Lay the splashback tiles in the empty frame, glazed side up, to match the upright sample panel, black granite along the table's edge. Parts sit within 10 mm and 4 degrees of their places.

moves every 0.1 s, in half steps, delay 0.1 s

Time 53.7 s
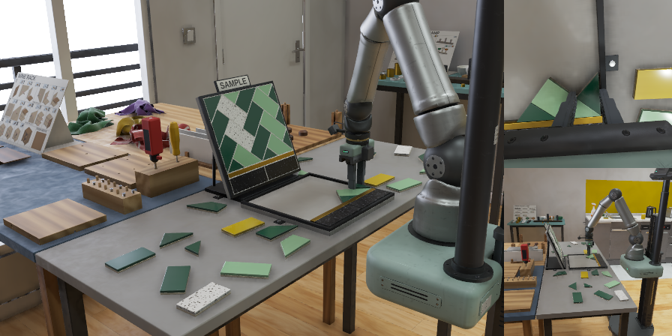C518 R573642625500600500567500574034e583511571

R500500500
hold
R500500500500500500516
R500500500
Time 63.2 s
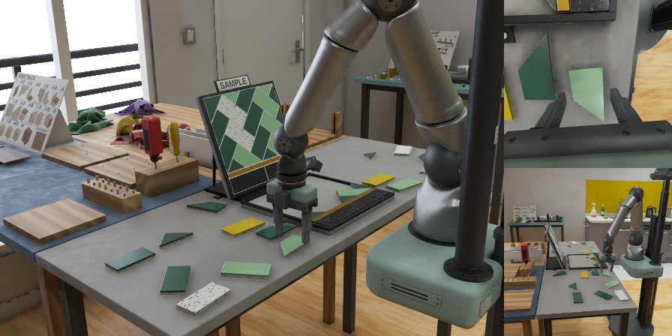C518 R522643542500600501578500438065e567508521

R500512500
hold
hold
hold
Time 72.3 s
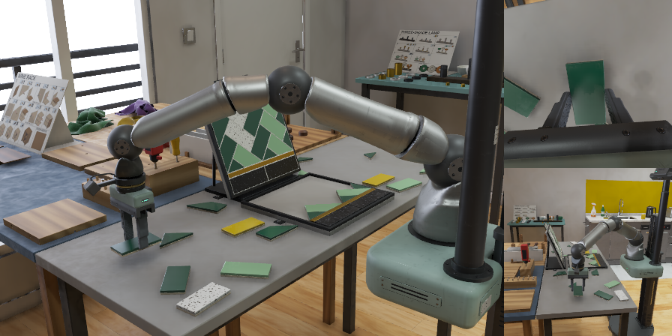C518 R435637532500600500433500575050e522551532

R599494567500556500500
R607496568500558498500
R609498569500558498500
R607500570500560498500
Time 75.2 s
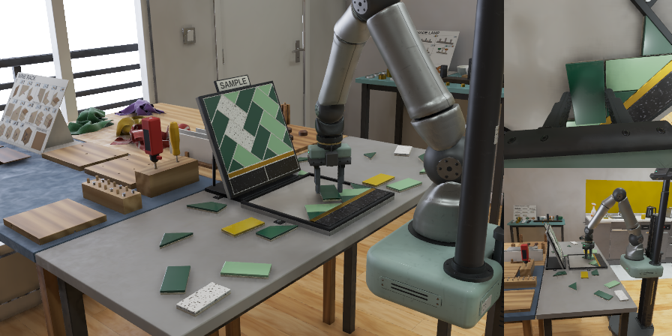C518 R551640608500600500600500505050e568510554

R503508496
R505502495
R505500495
R502500498
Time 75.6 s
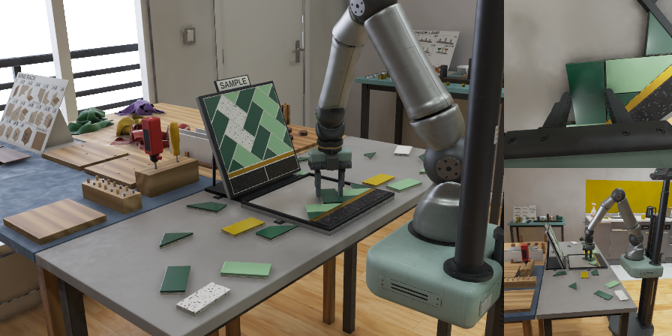C518 R551642608500600500600500505050e567511555

hold
hold
R500500500500500500510
R500500500500500500507
hold
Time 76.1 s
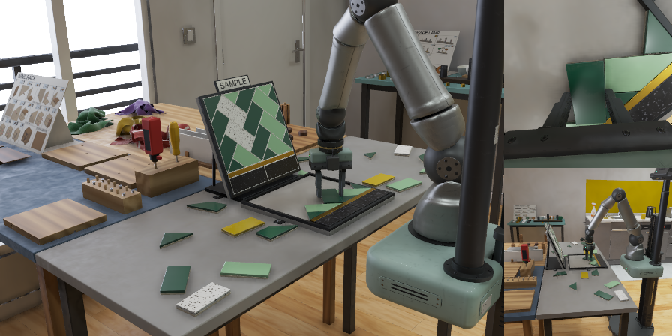C518 R551642607500600500600500505058e567511555

hold
R500492500
R500476500
R492468499500502500500
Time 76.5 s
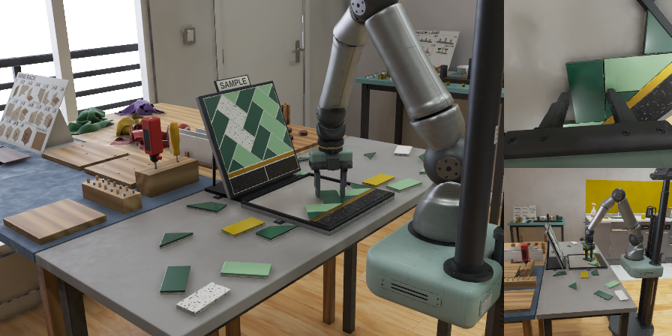C518 R551641607500600500600500505057e567511555

R480472499500506500500
R460482496500510498500
R440490495500516498500
R424498493500520500500
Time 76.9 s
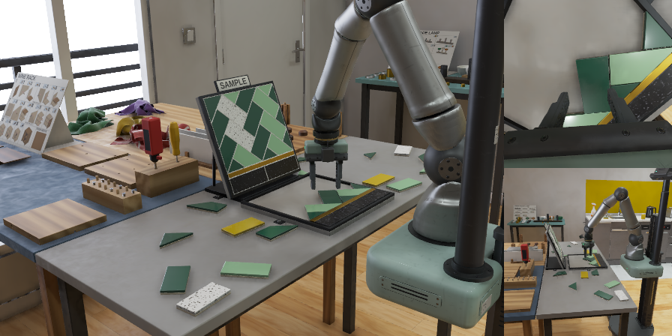C518 R547635607500600500600500501057e568509551

R415502489500522500500
R409500487500524500500
R407500486500526502500
R407500486500526502500
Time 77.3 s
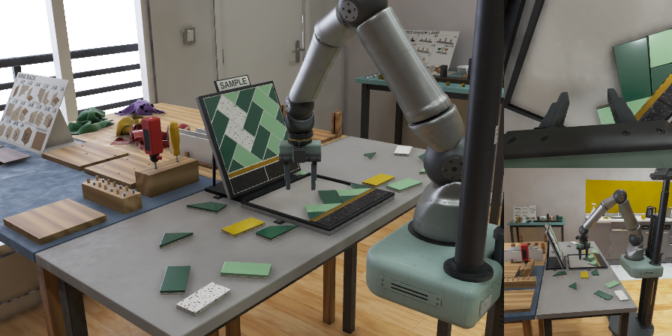C518 R528635605501600500599499484057e559514547

R407500486500524500500
R409500487500524500500
R409500489500524502500
R408500490500524502500
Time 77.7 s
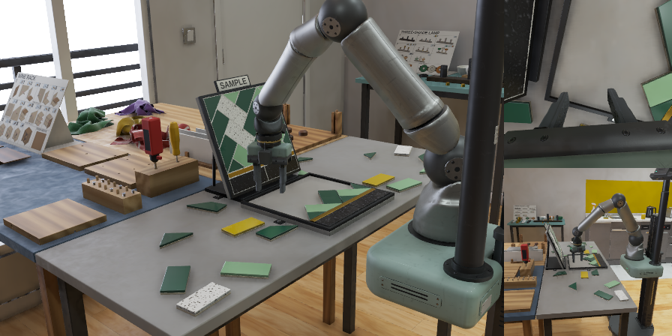C518 R508635602501600500594499465057e548520544

R408502494502524500500e448546484
R405502498502524500500e447552486
R407502502500524500500
R414508507500524502500
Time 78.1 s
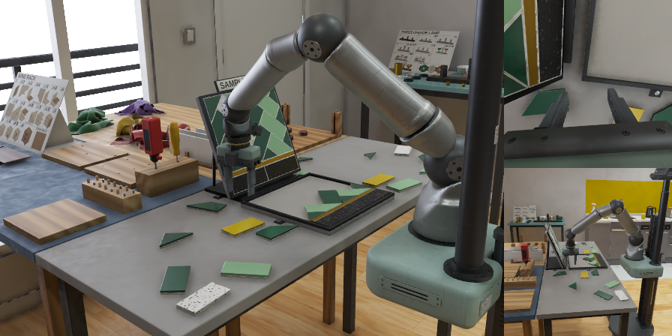C518 R487635600501600500586500448057e537530541

R423518513500522502500
R441520516500516502500
R459518514500510502500
R478510509500506500500
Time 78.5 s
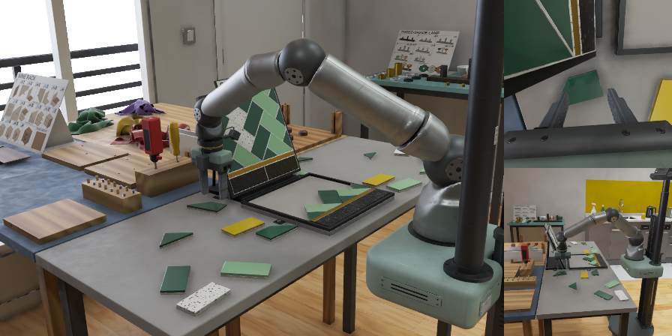C518 R470638603501600500576499435057e528542544

hold
R500502502
hold
R500500500
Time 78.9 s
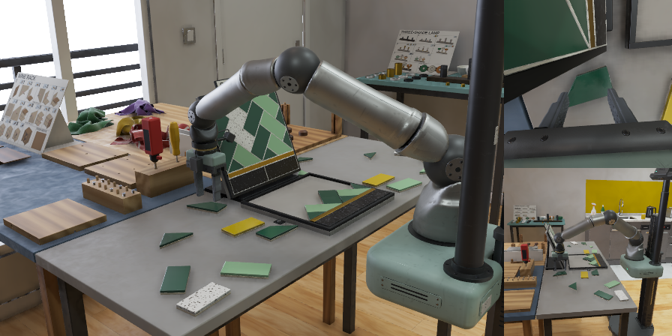C518 R468640604501600500574499433057e526546545

R500504500500500502460
R502514500500500502460
R502520500502500500472
R502522500
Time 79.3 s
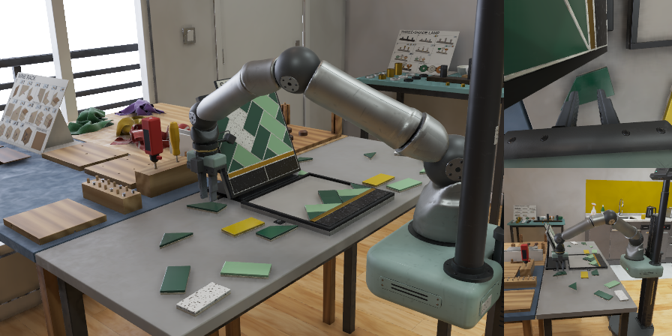C518 R468641604500600500574500433017e526546545

R500518498500500500500
R500516500
R498510498
R493506493
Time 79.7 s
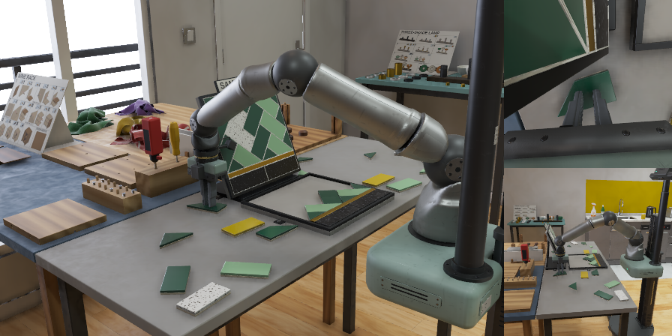C518 R468645604500600500574500433014e525547545

R488506486
R483506481
R483506481
R487506482
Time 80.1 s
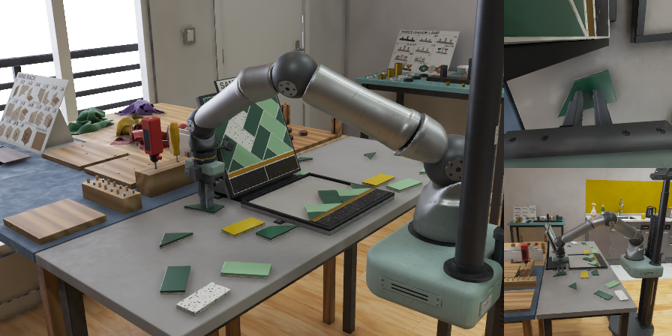C518 R466645602500600500574500433014e524548544

R492504489
R495502493
R498496498
R498488498
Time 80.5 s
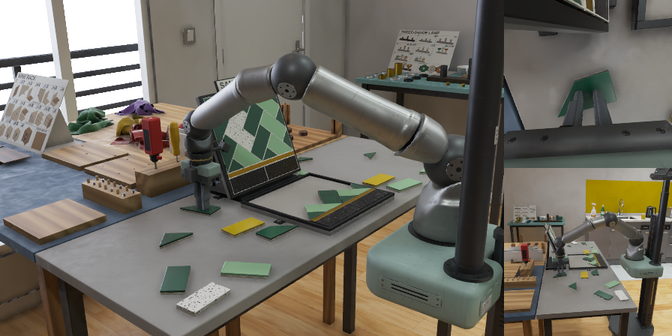C518 R464645599500600500574500433014e524549543

R500484500
hold
hold
hold
